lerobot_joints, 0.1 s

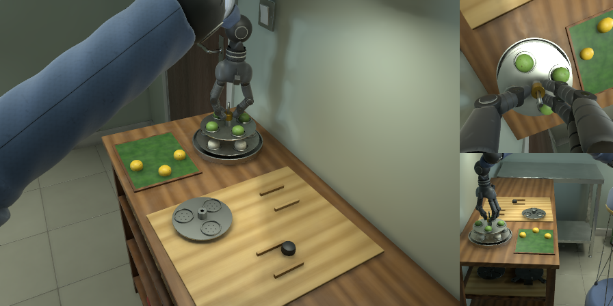R joints 116 5 -129 61 -70 43 9, 959 -26 127, -6 4 -100, -70 71 7, 18, tips 0 -21 176, 15 20 178, -15 20 178. Torso joints 578. Base. Camera 160 -738 710, 62 54 -57, 68 -74 3
{"j1.pos": 115.7, "j2.pos": 4.8, "j3.pos": -129.0, "j4.pos": 61.1, "j5.pos": -70.1, "j6.pos": 43.2, "j7.pos": 9.4, "grip.pos": 12, "thumb_x.pos": 0.0, "thumb_y.pos": -20.9, "thumb_z.pos": 176.4, "index_x.pos": 15.2, "index_y.pos": 20.0, "index_z.pos": 177.8, "middle_x.pos": -15.2, "middle_y.pos": 19.9, "middle_z.pos": 177.6, "t1.pos": 577.6, "forward.pos": 0.0, "left.pos": 0.0, "turn_left.pos": 0.0}

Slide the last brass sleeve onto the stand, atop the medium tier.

{"j1.pos": 116.7, "j2.pos": 5.0, "j3.pos": -128.9, "j4.pos": 61.4, "j5.pos": -70.9, "j6.pos": 43.8, "j7.pos": 9.1, "grip.pos": 16, "thumb_x.pos": 0.0, "thumb_y.pos": -24.9, "thumb_z.pos": 176.4, "index_x.pos": 15.2, "index_y.pos": 24.0, "index_z.pos": 177.8, "middle_x.pos": -15.2, "middle_y.pos": 23.9, "middle_z.pos": 177.7, "t1.pos": 577.6, "forward.pos": 0.0, "left.pos": 0.0, "turn_left.pos": 0.0}
